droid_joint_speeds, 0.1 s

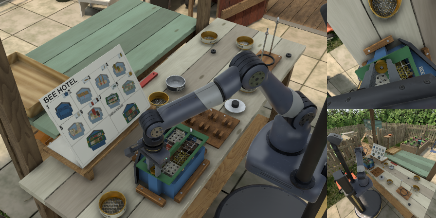R joints -58 50 54 0 77 -21, 366 492 137, 0 -1 -100, 98 -18 0, 27. Torso joints 509. Base. Camera -117 1115 1139, 43 -60 -67, -81 -58 0

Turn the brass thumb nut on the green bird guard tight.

[0.01, -0.01, 0.02, 0.02, -0.03, 1.89, 0.81, 0.000, 0.000, 0.000, 0.00]
